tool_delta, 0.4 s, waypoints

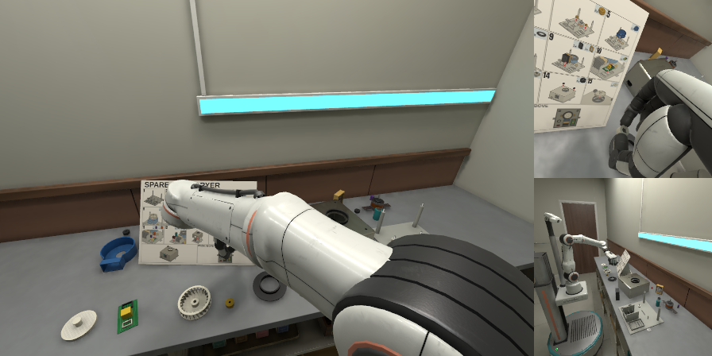R -91 508 500, 3 100 2, 61 -4 79, 4, tips 24 48 155, 26 83 157, 9 62 96, -14 59 85, -31 57 77. Base. Camera 649, 0 47 89, 100 0 0

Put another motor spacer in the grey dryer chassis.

R500500500500500500497t500502499i500497499m500501500r500500500l500500499 B499393500
